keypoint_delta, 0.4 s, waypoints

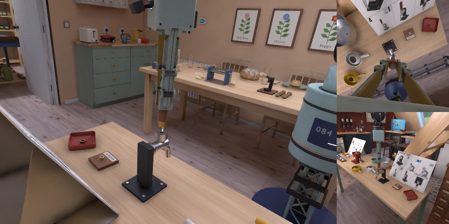R 1 173 522, 0 100 0, -23 0 97, 27. Camera 421, 3 37 93, 100 -7 0

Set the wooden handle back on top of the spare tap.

R500511500493500527506499474
